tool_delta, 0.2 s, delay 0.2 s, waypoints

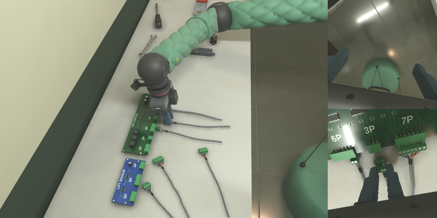R 0 708 619, 20 98 -4, 20 0 98, 14. L 381 538 188, 0 100 0, -56 0 83, 110. Camera 1532, -2 73 68, 100 2 0

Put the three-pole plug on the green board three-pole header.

R499501502500489499517 L500500500500500500500
